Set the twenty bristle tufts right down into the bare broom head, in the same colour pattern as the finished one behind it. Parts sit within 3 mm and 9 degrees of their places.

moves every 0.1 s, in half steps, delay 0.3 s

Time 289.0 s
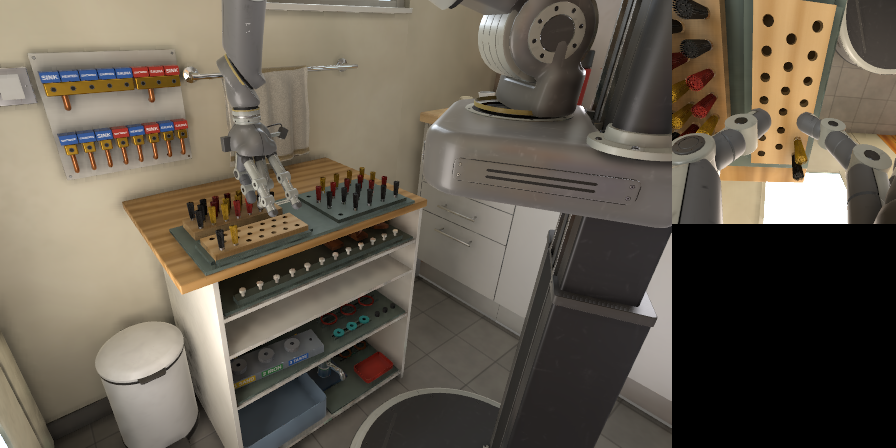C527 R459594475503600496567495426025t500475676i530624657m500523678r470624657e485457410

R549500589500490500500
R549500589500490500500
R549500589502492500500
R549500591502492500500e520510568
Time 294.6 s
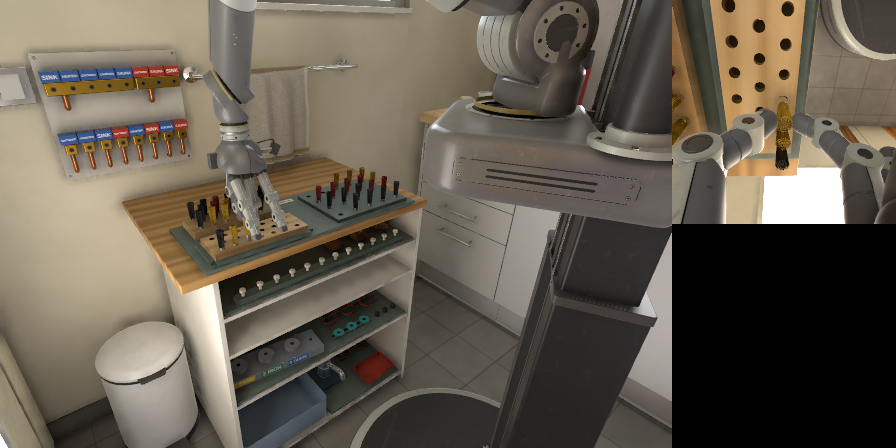C527 R451600454503600495561494421012t500482676i530611668m500517678r470611668e483460398

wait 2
R500506502
R500512502t500503499m500496499
R500510500t500501500m500499500
R500504500t500499500m500501500
R500502500t500498500m500502500
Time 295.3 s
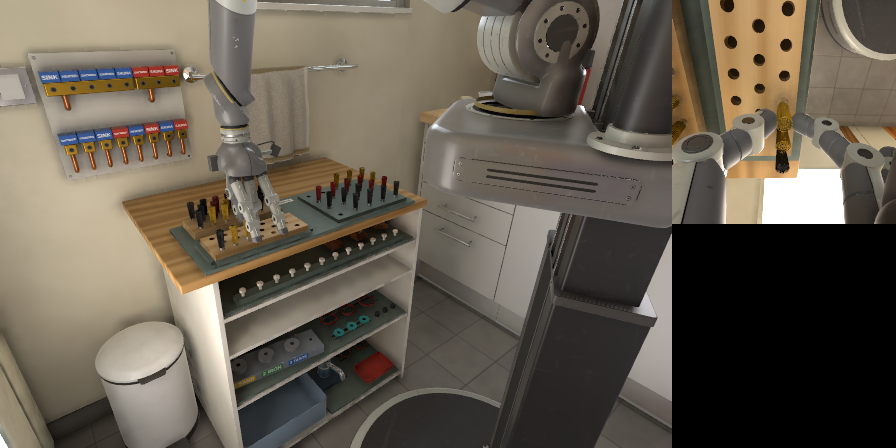C527 R451602454503600495561494421013t500482676i530611668m500517678r470611668e482461398

R500498500t500496500m500503500
R500484500t500496500m500504500
R502470504t500496500i500504497r500504497
R512466519t500496500i500509493m500503500r500509493
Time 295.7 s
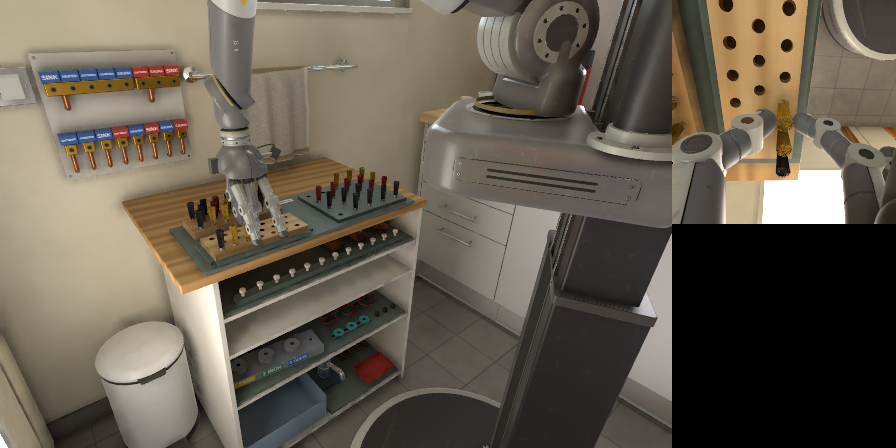C527 R451602454503600495561494421018t500479676i530611668m500520678r470611668e482461398

R523468538i500510492r500510492
R537480560500494500500i500509493r500509493
R547490577500488500500i500506495r500506495
R552498584500488500500t500500499
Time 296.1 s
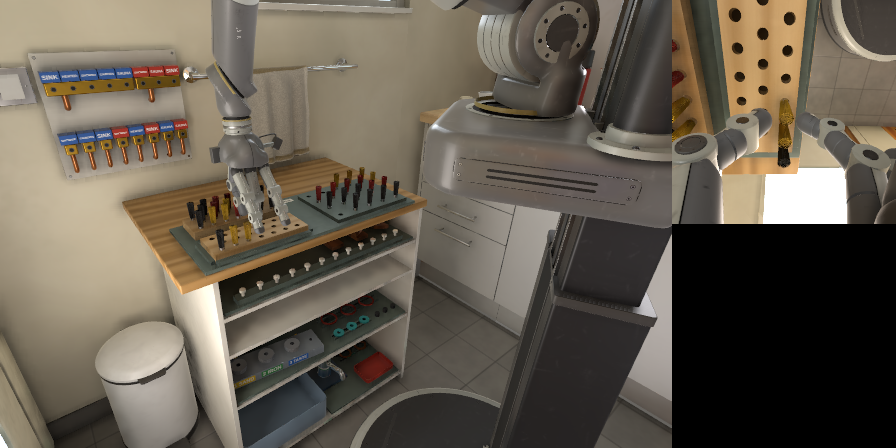C527 R455595460503600496561495421026t500475676i530620661m500523679r470620661e485456400

R553500586500488500500
R550500585500486500500i500503497r500503497
R550500585500486500500
R552500584502486500500
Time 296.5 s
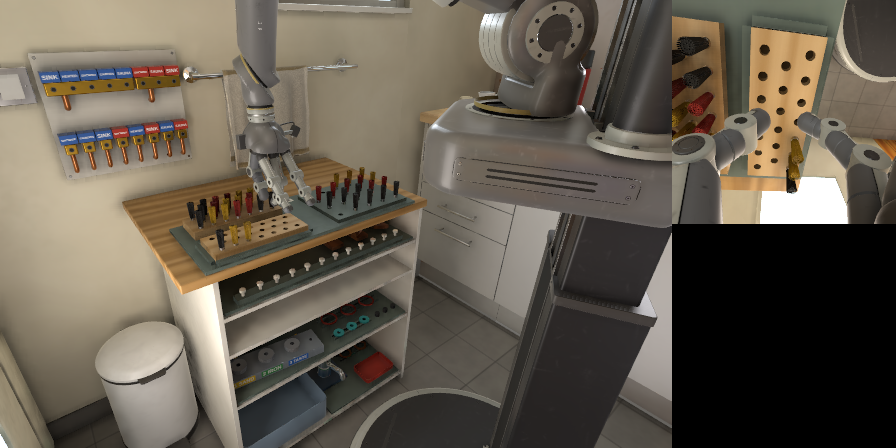C527 R467594479503600496569495428026t500475676i530621660m500524679r470621660e486455414

R553500586502488500500e518504570
R553500586500488500500i500504496r500504496
R552500584500488500500
R550504579
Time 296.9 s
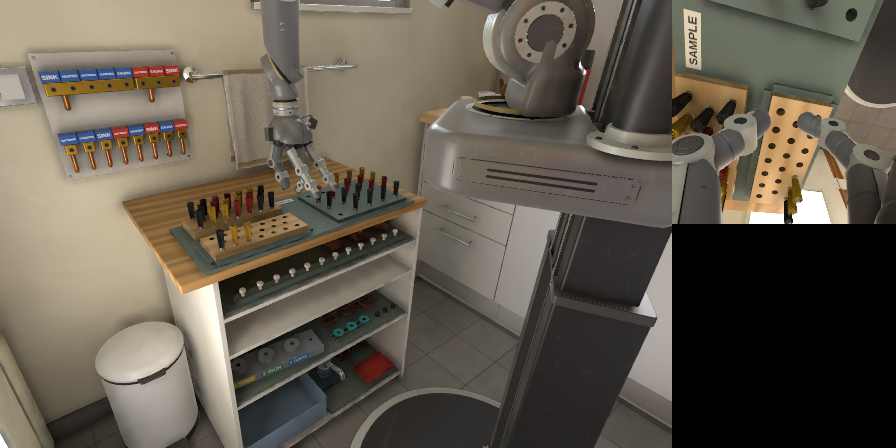C527 R477594495504600496575495434026t500475676i530622660m500524679r470622660e490456429

R542508569502498500500
R528518549
R515522526
R505514509
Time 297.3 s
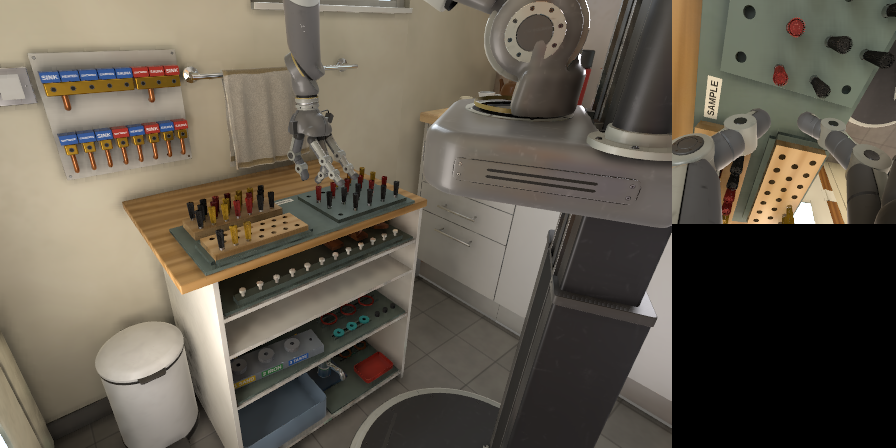C527 R488595513504600496579494439026t500475676i530622660m500524679r470622660e494459443

R502504502
R500500500500500500500
hold
hold
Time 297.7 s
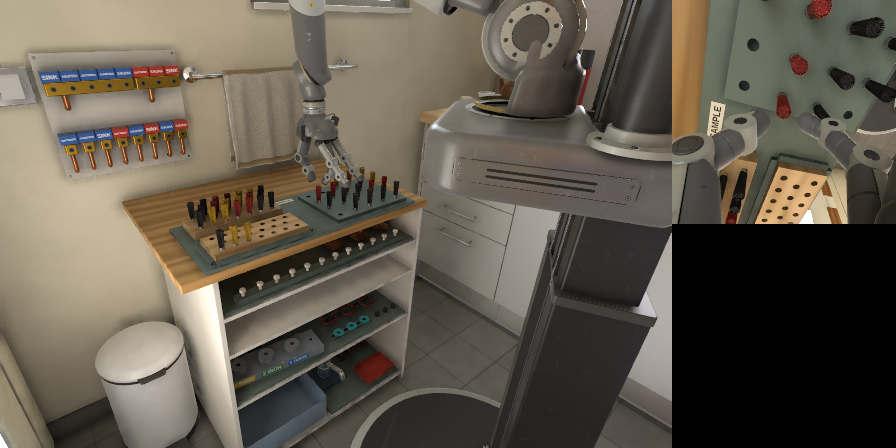C527 R490599516504600497579495439026t500475676i530622660m500524679r470622660e494462447

R500512498
R500524498t500503500i500503497m500495499r500503497
R500528500t500504500m500494499
R500526500m500494500
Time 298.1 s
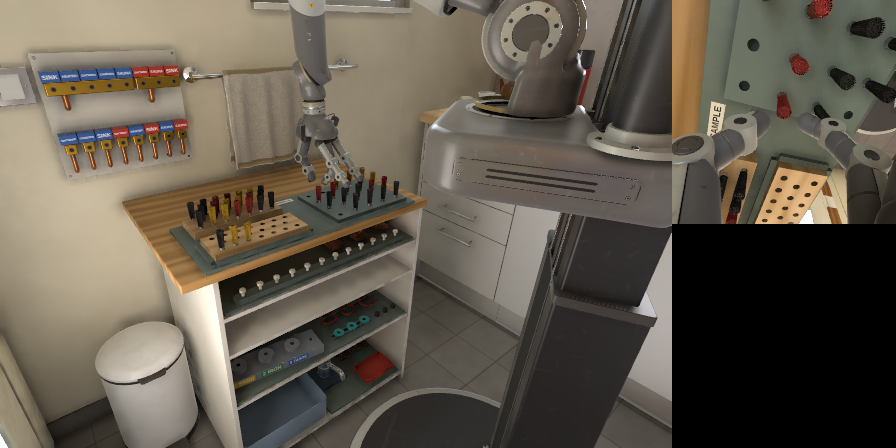C527 R490600516504600497579494439026t500475676i530622660m500523679r470622660e494463447

R500516498t500504500m500495500
Rt500504500m500495500
Rt500504500m500495500
R500496500t500501500m500497499
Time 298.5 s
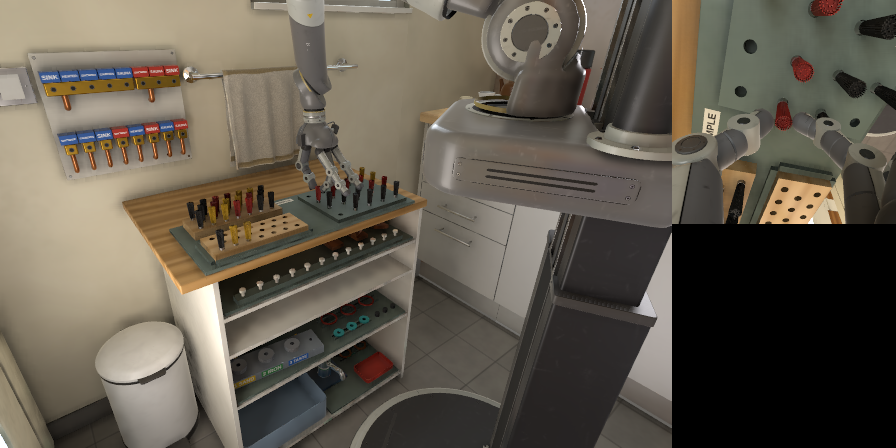C527 R490605516504600496579494439016t500479676i530621660m500517678r470621660e493466449

R500484500t500501499i500501499m500495498r500501499
R500470498t500504499i500499501m500493498r500499501
R494458487i500498502m500494498r500498502
R485456472500502500500i500498501r500498501
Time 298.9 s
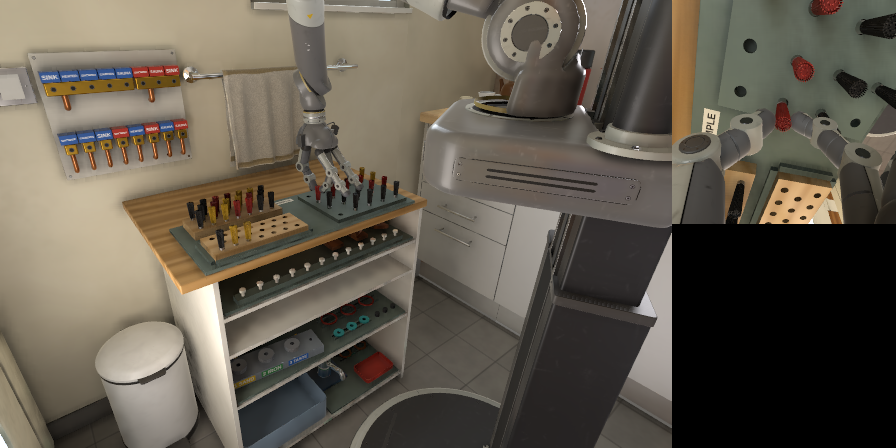C527 R490602516504600497579495439013t500479676i530620661m500515678r470620661e493465448

R469466445500510500500
R456480419500518500500i500498501r500498501
R449492405500522498500i500495504r500495504
R448498403500522498500
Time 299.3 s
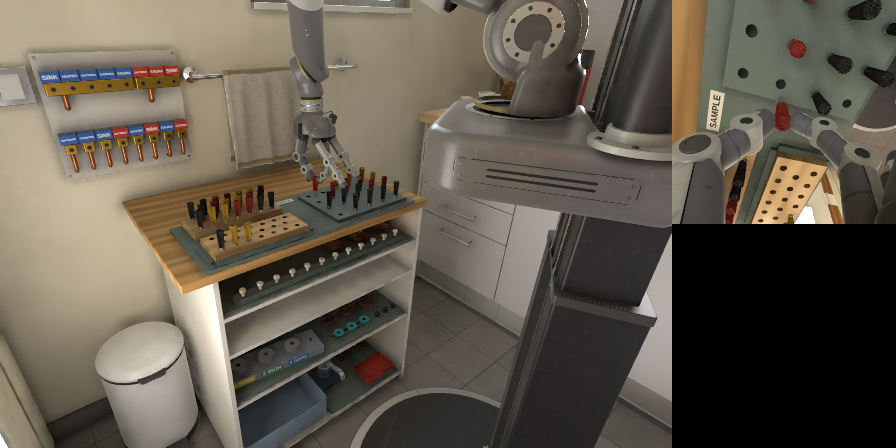C527 R486595509504600497577495436012t500480676i530617663m500515678r470617663e493458440

R448500403498522500500i500495503r500495503
R449500405498520500500i500499501r500499501e490490429
R449500405500512500500i500499500r500499500e492492430
R449502405e494494430
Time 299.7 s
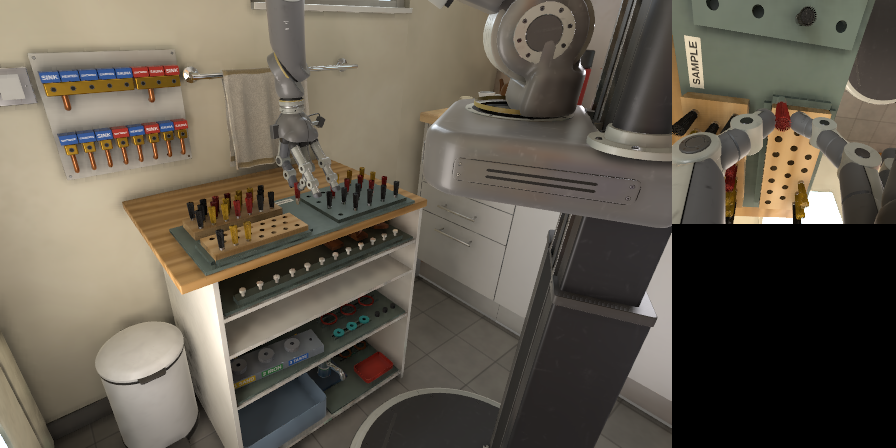C527 R474594488503600496565495424012t500480676i530612667m500515679r470612667e488455422

R451504409
R456510419
R469518443
R482522470
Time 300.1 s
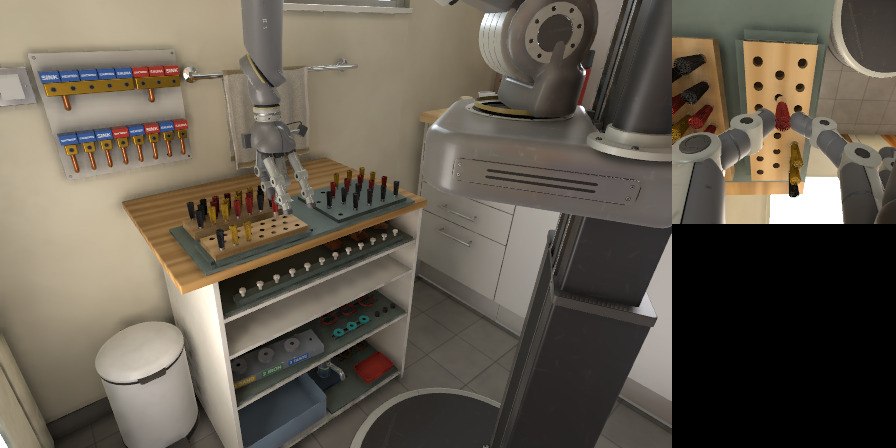C527 R463594467503600496560495421012t500480676i530611667m500515679r470611667e486454407

R495514489498500500500
R500504496
hold
hold
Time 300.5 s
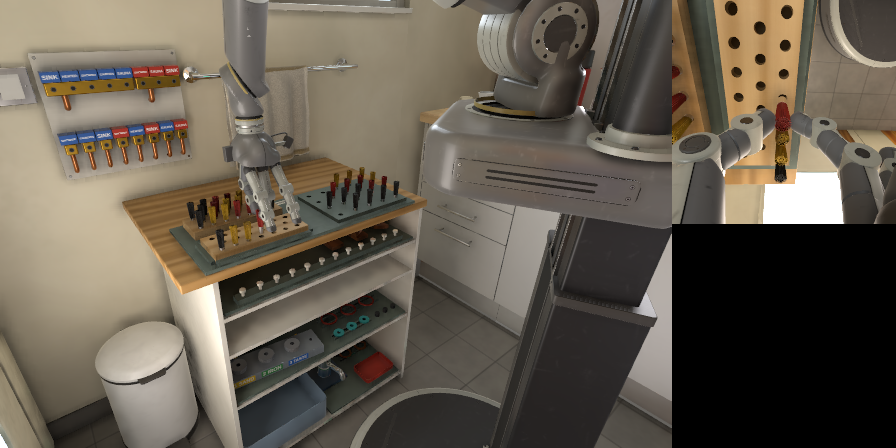C527 R458598459503600496560495421012t500480676i530611667m500515679r470611667e485456401

R500504502
R500508502
R500510502
R500510500
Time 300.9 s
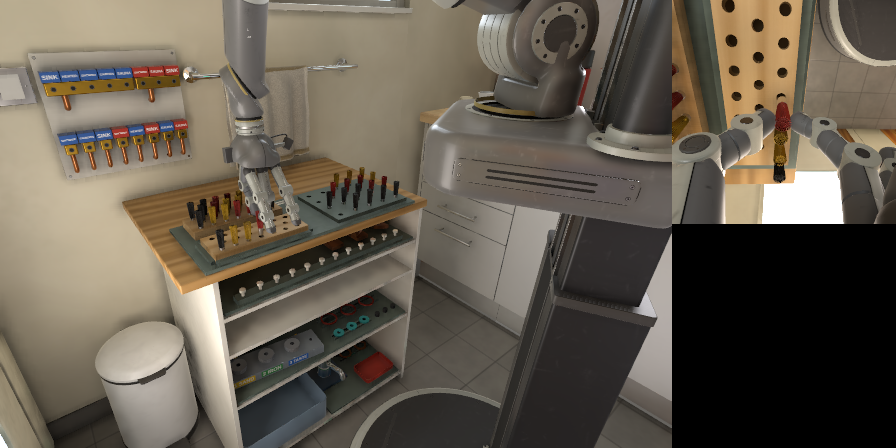C527 R458598459503600496561495421012t500480676i530611667m500515679r470611667e485456402

R500506500
hold
hold
R500506500
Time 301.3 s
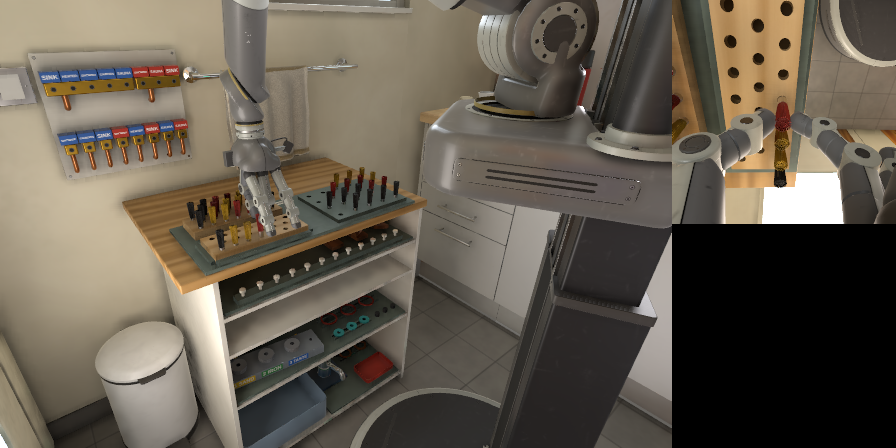C527 R458600459503600496561495421012t500480676i530611667m500515679r470611667e484458402

R500512502t500503499m500496498
R500512502t500501500m500499500
R500506500t500499500m500501500
Rt500498500m500502500
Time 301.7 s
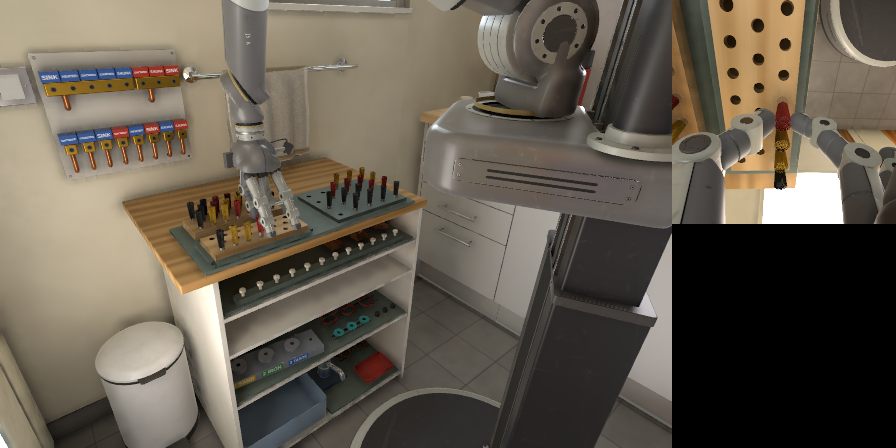C527 R458602459503600496561495421012t500480676i530611667m500516679r470611667e483459402

R500496500t500496500m500503500
R500482500t500495500m500504500
R502470504i500504497m500504500r500504497
R515466520i500509494m500504500r500509494
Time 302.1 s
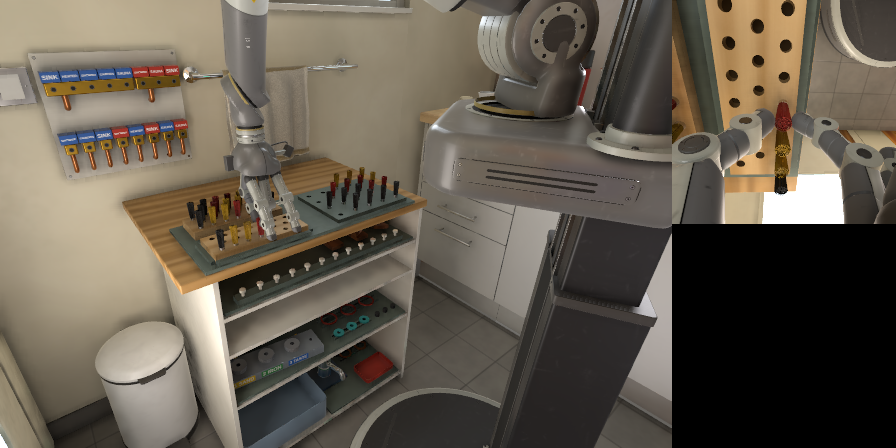C527 R458602459503600496561495421018t500477676i530611667m500519679r470611667e483459403

R527468543i500510493m500503499r500510493
R542480568500494500500i500508494r500508494
R552494582500488500500i500505496r500505496
R555500588500488500500i500503497r500503497
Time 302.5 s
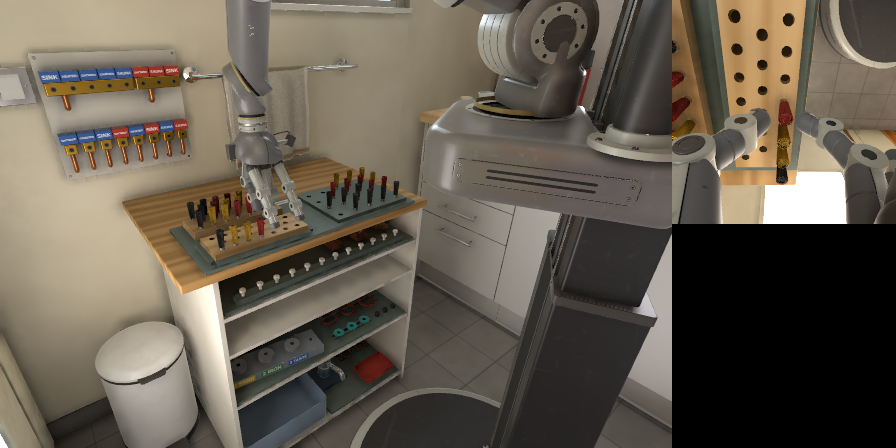C527 R461595464503600496561495421025t500474676i530619662m500523679r470619662e486454404

R555500588500488500500i500502498r500502498
R556500586500486500500
R556500586500486500500i500504496r500504496e519502572
R557500588502486500500e521504572
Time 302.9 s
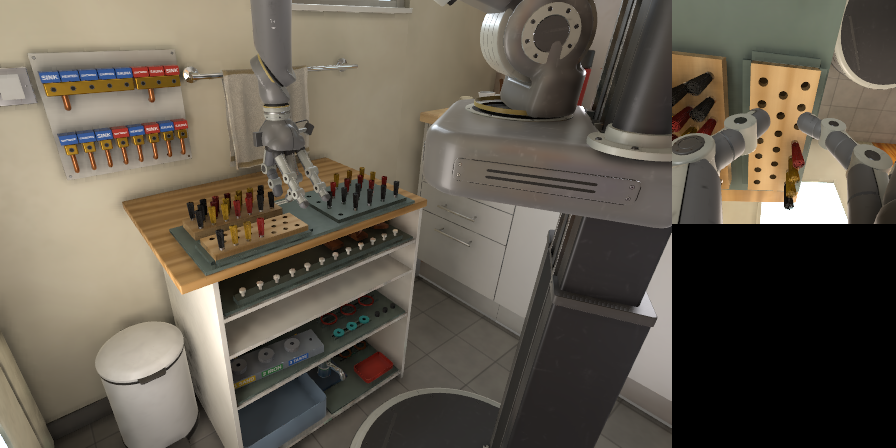C527 R473594483503600496568495427026t500474676i530622660m500523678r470622660e488454420

R557498588502488500500e520508570
R555498588500488500500e522512568
R555500586500488500500e524516568
R554506582e524518564
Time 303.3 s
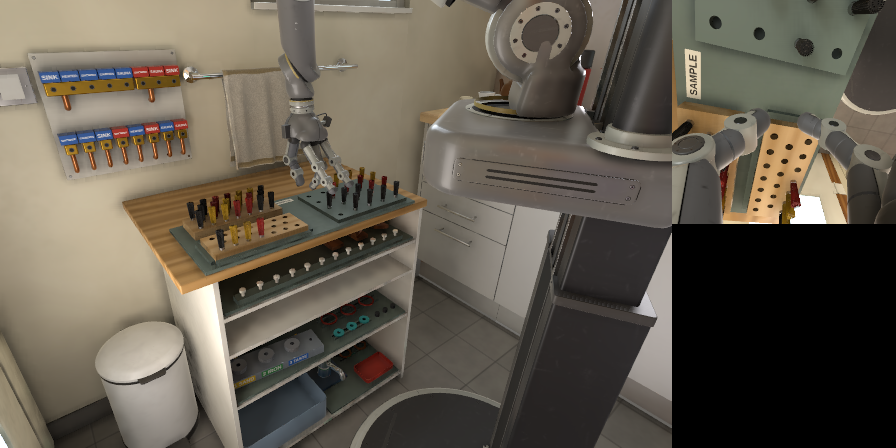C527 R486594502504600496575495434026t500474676i530622660m500523678r470622660e493455436

R547510573502498500500
R532518551
R517522528
R507514511
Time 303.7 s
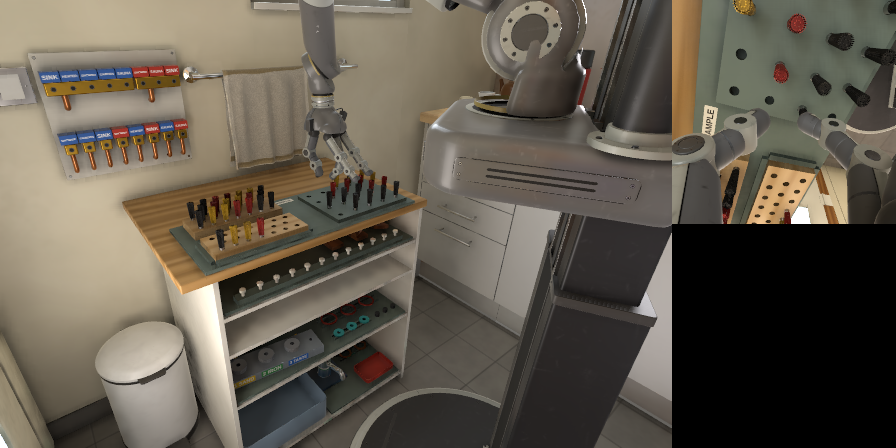C527 R498595520504600496579494439026t500474676i530622660m500523678r470622660e498459450

hold
hold
hold
hold
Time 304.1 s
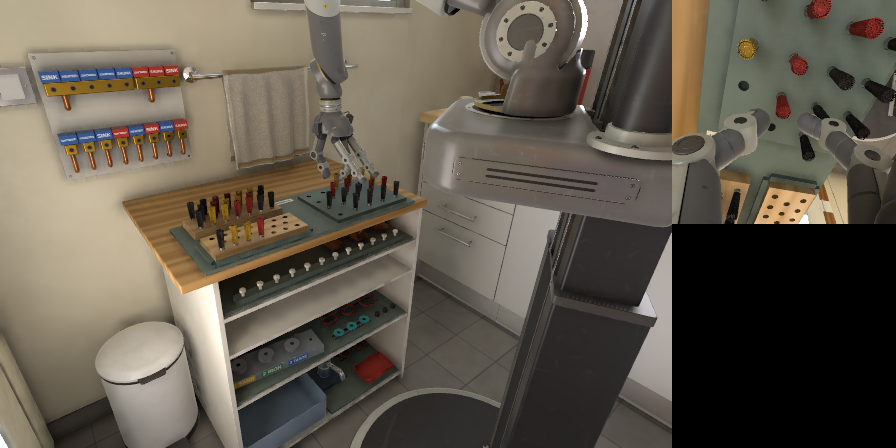C527 R500598524504600497579495439026t500474676i530622660m500523678r470622660e499462454

R500512500
R500524500t500505499i500503497m500496500r500503497
R500530500t500506499m500495500
R498526498t500506500
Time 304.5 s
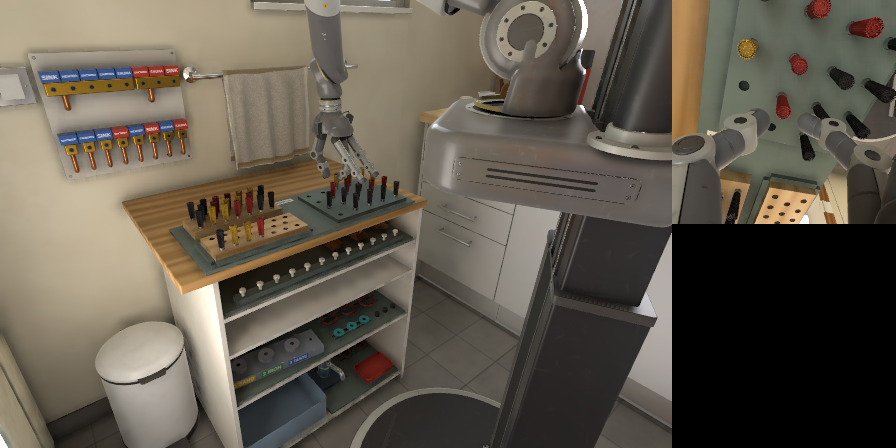C527 R500599524504600497579495439026t500474676i530622660m500523678r470622660e498463454

R498514498t500505500m500495500
Rt500504500m500495500
Rt500505500m500495500
R500498500t500502499i500503497m500497498r500503497
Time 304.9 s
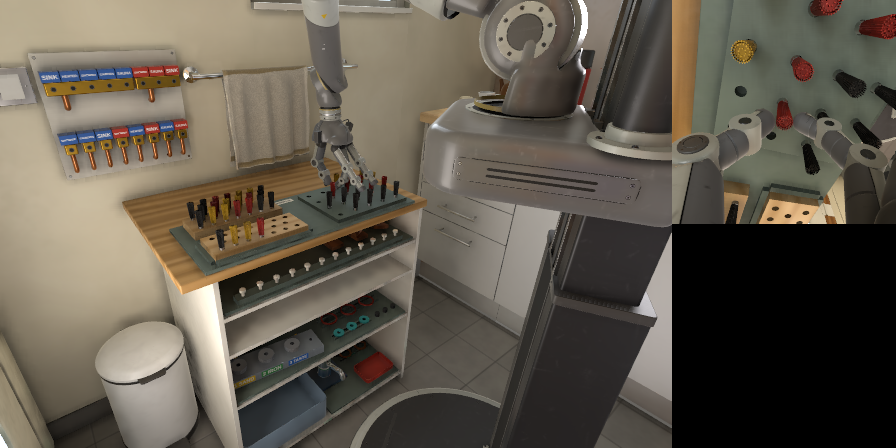C527 R500605524504600497579495439015t500480676i530621660m500518678r470621660e498466456

R500488500t500502499i500500499m500496498r500500499
R500474498i500499501r500499501
R495462491i500499501r500499501
R487456479
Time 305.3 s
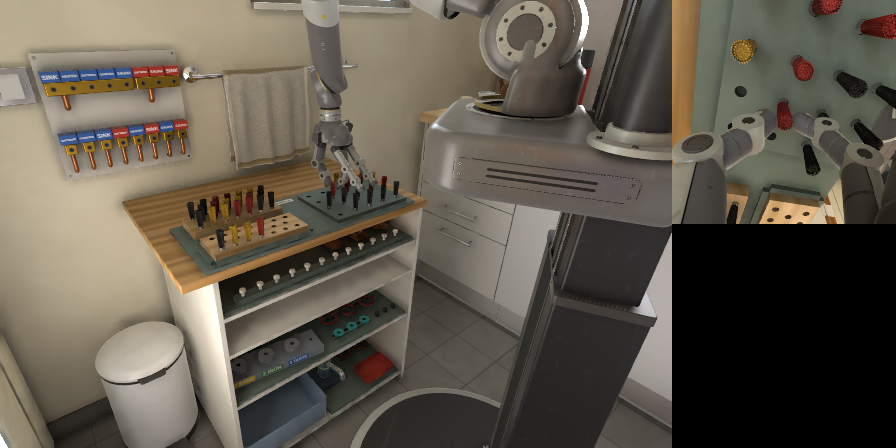C527 R500603524504600497579495439013t500481676i530618663m500517678r470618663e498466455

R474464455498508500500i500499500r500499500
R460476432500514500500
R452490417500516498500
R449496411500516498500i500494504r500494504
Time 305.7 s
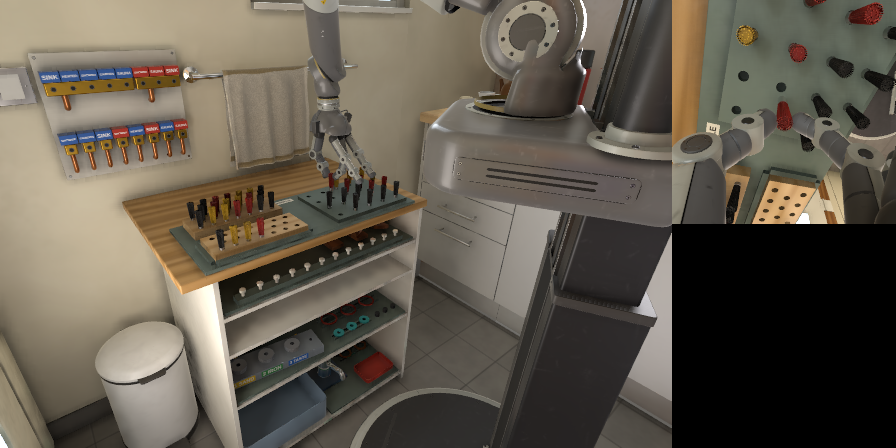C527 R496595517503600497576495436013t500481676i530617664m500517678r470617664e497459449

R449498413500516500500
R449500413498518500500
R449502411498518500500
R449500411500514500500e488490433
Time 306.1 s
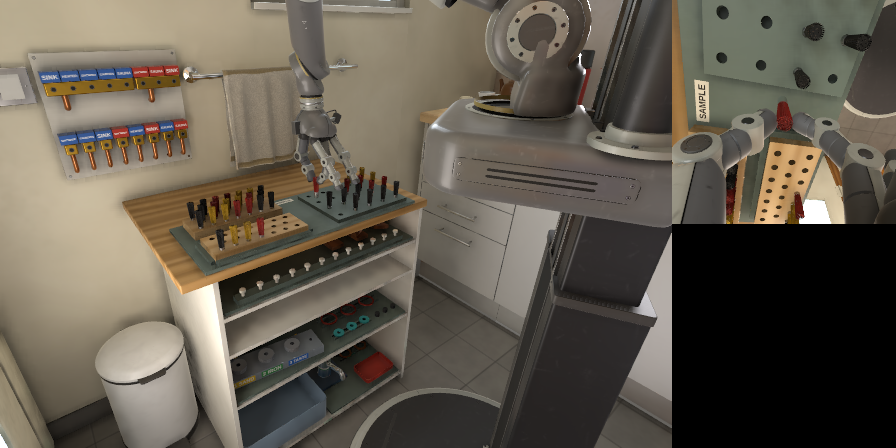C527 R486594500503600497569495428013t500481676i530612666m500517678r470612666e492454433

R449500413500508500500e492490434
R452502415e492494436
R454506419
R457510429
